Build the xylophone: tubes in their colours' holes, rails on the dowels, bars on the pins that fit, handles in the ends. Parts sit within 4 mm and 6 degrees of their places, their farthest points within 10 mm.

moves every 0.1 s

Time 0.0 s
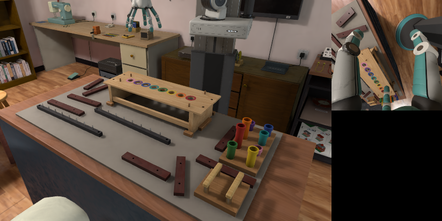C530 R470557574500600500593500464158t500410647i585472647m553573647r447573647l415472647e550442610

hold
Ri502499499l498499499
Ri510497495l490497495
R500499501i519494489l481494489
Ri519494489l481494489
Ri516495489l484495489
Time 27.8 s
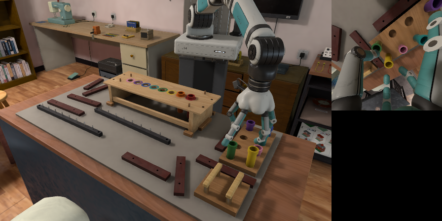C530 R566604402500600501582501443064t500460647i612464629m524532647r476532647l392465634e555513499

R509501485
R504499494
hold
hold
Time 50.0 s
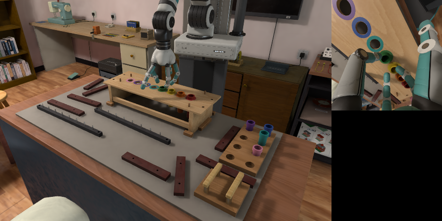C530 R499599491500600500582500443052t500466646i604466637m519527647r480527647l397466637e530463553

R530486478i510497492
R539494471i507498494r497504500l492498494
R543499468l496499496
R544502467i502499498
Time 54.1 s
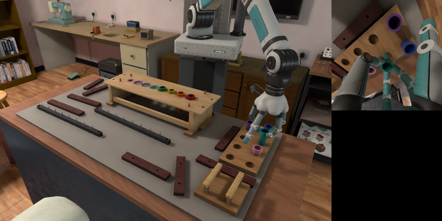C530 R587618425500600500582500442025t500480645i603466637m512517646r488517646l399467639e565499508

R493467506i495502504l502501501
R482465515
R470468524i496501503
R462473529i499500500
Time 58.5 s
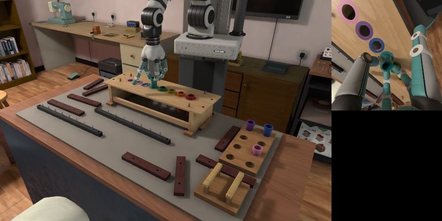C530 R487599500500600500582500442025t500480645i594469644m512517646r488517646l405469643e528462557

R499522501
R500518501
R500511501
R500505501t500526484m487476484r513480487
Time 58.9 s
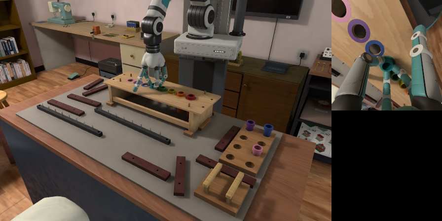C530 R487607500500600500582500442025t500480645i594469644m512517646r488517646l405469643e524465552

hold
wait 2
Rt500525485m487478485r511482488
Rm487479485
Rt500524486m488480486r511483489
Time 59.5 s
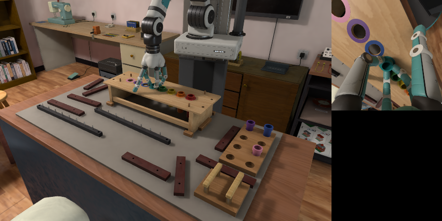C530 R487607500500600500582500442025t500479646i594469644m512516646r488516646l405469643e524465552

Rr510483489
Rt500518490i504499497m491485490r508487492l496499497
R500499501t500506497i502500499m497495497r503495498l499500499
R500498501t500499500i501500500m500501500r500501500l499500500
hold
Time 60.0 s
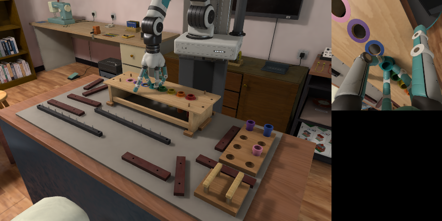C530 R487606500500600500582500442028t500477647i594469644m513517647r487517647l407470644e524465552

Rm500501500r500501500
Rt500500499m500500499r499500499
Rt500497500i504498497m502503500r498503500l495498497
Rt500493500i509497494m505506500r495506500l491497494
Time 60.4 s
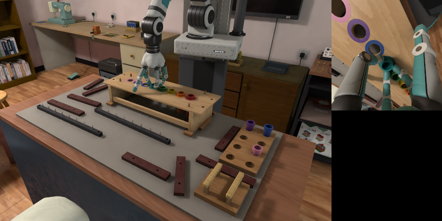C530 R487606500500600500582500442032t500475646i596469643m514519646r486519646l403469642e524465552

R500497501t500497500i509497494m502503500r498503500
R500491501t500496500i510497492m503504500r497504500l492497494
R503485499t500495500m503505500r497505500l494498495
R509479496t500491500m505508500r495508500l495498496
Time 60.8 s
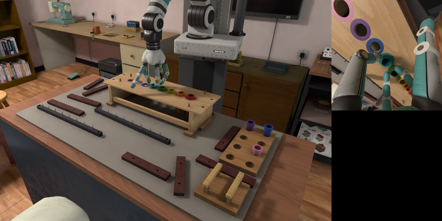C530 R488602500500600500582500442045t500469647i604466637m518524646r482524646l395466636e526463554

R520479490t500489500i505498496m506509500r493509500l496499496
R534486482t500493500
R544494476t500496500i504499497l496499497
R547499474i504499496
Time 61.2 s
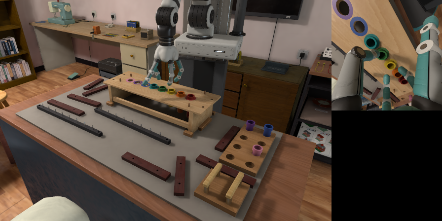C530 R503597491499600500582501442063t500460647i608465634m523532647r477532646l394466635e533462556

R548501474i504499496
R548502474r500501500
R548503474i502499498l496499496
R548503474
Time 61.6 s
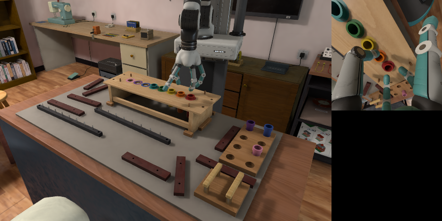C530 R525598479499600500582501442064t500460647i607465634m523532647r476533646l391465633e538463551

R548503473
R547504474l498499498
R547505474i503499497
R547505474
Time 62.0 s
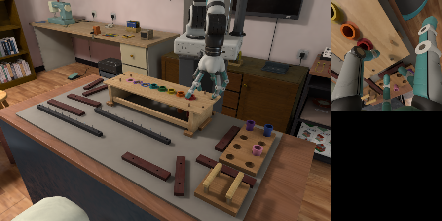C530 R546600467499600500582501442064t500460647i606465635m523532647r476533646l392465634e545466542

R547506474
R547507474l496499497
R547508475
R546509475i505499496
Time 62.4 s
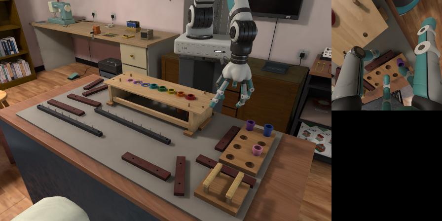C530 R567604456499600500582501442064t500460647i606465636m523532647r476533646l390464632e553472532

R546510475l497499497
R546511475
R545511475i504499496
R542510477i503499497
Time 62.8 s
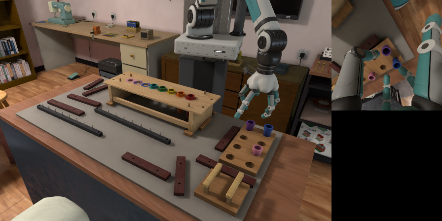C530 R587609444499600500582501442064t500460647i610465632m523532647r476533646l388464630e563482522

R535508481i503499497
R524505487
R513502493
R505500499i503499497
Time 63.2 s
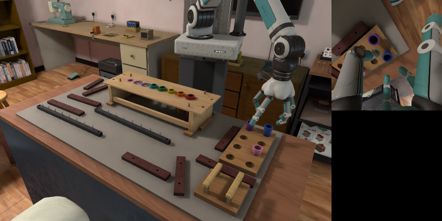C530 R597612439500600500582500442064t500460647i611464631m523532647r476533646l387464629e568489517

R501499501i503499497
hold
hold
hold
R499504501t500503500i502499498m498498500r501498500
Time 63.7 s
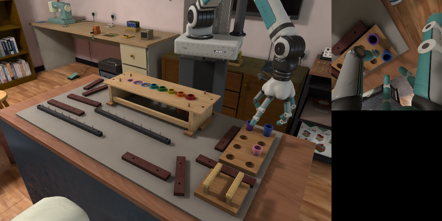C530 R597612439500600500582500442064t500460647i611464631m523532647r476533646l387464629e569489517

R499510502t500507500m496495500r503495500
R499518502t500510500m494492500r505492500
R500522501t500511500i501500499m493490500r507491500
R500518501t500511500m493490500r507491500
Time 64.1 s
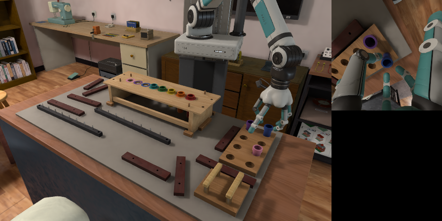C530 R597620439500600500582500442044t500471647i612464630m517524647r482525647l387464629e570493514

R499511501t500511500m493490500r507491500
R499505502t500505500m497495500r506492500
R499502502t500505500m497495500r503496500
Rt500502499m499498499r500500499
Rt500512494i500499500m493491495r505493495l503501502
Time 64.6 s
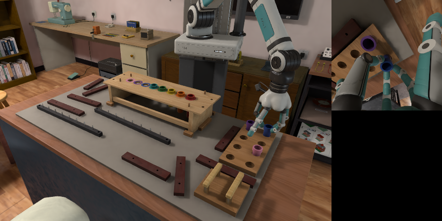C530 R597623439500600500582500442029t500478647i611464631m513518647r486519647l387464629e570494513

Rt500521487i497501502m488484489r510486490l506502505
Rt500523485i494502505m487482487r512483489l506502505
R500498501t500524485i494502505m487480486r513482488l506502505
R500492501t500525483i494502505m486478484r514481486l506502505
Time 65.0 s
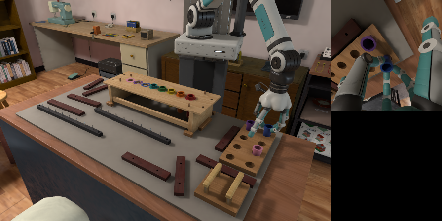C530 R597623439500600500582500442026t500480645i606466635m512518646r487518646l394466635e570495513

R499485501t500526483i494502505r514480486l506502505
R497475503i494502504l506502504
R492468505i494502504l506502504
R480466512i497501502l507502504
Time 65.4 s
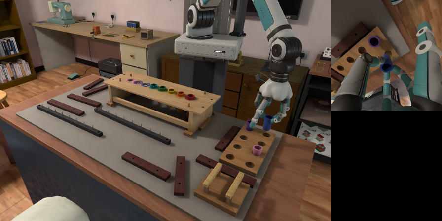C530 R595611440500600500582500442026t500480645i599468640m512517646r488518645l401468640e568489517

R467469520i496501503l507502504
R459472524i496501502l507502504
R456476526i498501501m486478484l506502503
R455480527i501500499l505501502
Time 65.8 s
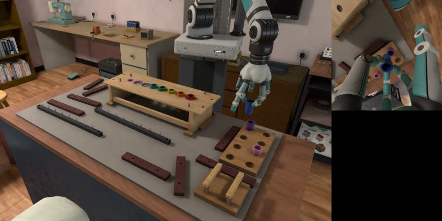C530 R577600451500600499582499442026t500480645i595469643m512517646r488518645l409470644e559476528

R455482527i499500500
R454483527i497501501
R454484528
R454486528i496501502
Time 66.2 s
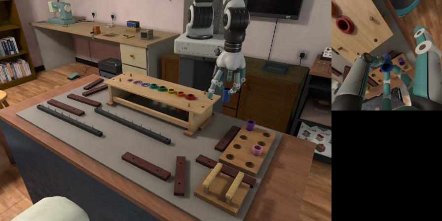C530 R557593462501600499582499442026t500480645i593470643m512517646r488518645l411471645e550467540

R453487528i496501502
R452488528
R452490528
R453492528
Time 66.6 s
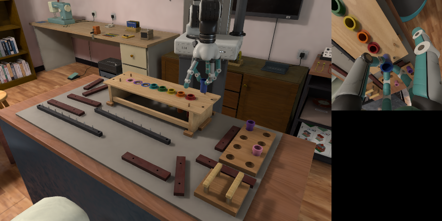C530 R536589474501600499582499442026t500480645i590471645m512517646r488518645l411471645e543462552

R453494528
R452496529
R451497529
R451498528
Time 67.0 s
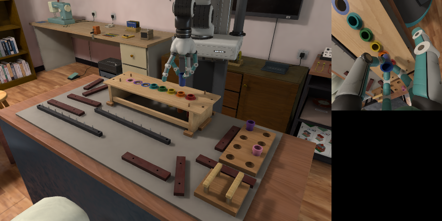C530 R515588486501600499582499442026t500480645i590471645m512517646r488518645l411471645e539460560

R452498528
R452499528
R451499528
R451500528
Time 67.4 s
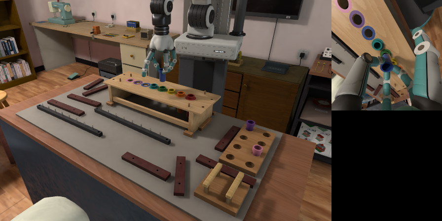C530 R494587498501600499582499442026t500480645i590471645m512517646r488518645l411471645e535459564

R452502527m486477483
R458509524
R467515519
R481516511
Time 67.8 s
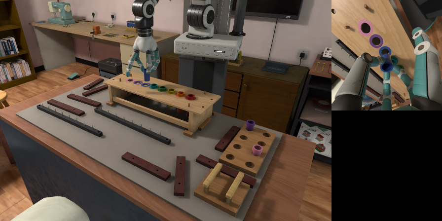C530 R477592507501600500582499442026t500480645i590471645m512517646r488517645l411471645e529461563

R493513504
R499507501
hold
hold
hold
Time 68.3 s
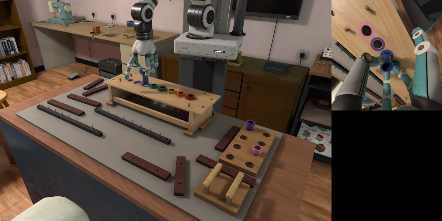C530 R477595507500600500582500442026t500480645i590471645m512517646r488517645l411471645e526461561

hold
hold
R500502501
R500505502
R500506502
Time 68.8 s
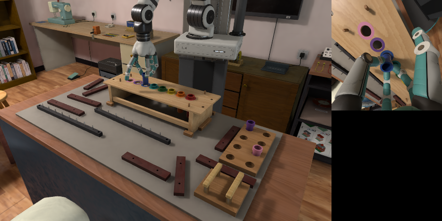C530 R477597507500600500582500442026t500480645i590471645m512517646r488517645l411471645e526462560

R500505501
R500504501
R500503501
hold
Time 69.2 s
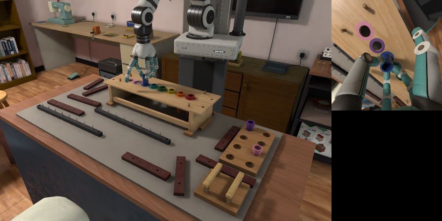C530 R477598507500600500582500442026t500480645i590471645m512517646r488517645l411471645e525462559

R500500501
hold
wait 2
R500504501
R500509501
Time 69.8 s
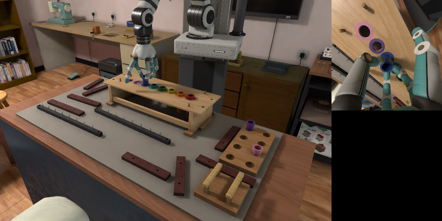C530 R477600507500600500582500442026t500480645i590471645m512517646r488517645l411471645e524463559

R501514501
R501517501
R501514501
R500508500
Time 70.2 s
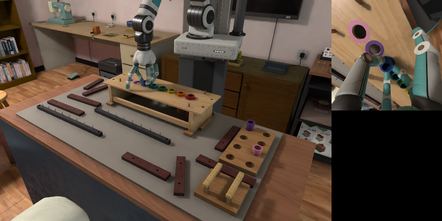C530 R477606507500600500582500442026t500480645i590471645m512517646r488517645l411471645e521465555

R500503501
R500500501
hold
Rm486477483r512480487
hold
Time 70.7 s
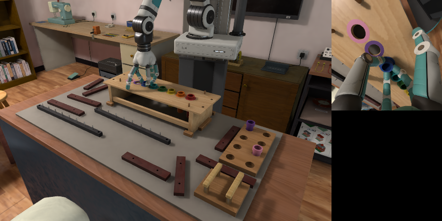C530 R477607507500600500582500442025t500480645i590471645m512517646r488517645l411471645e520465554

hold
R500499501t500514493m492488493r507490494
R500498501t500501500m500499500r501500500
Rt500499500m500501500r500501500
Rm500501500
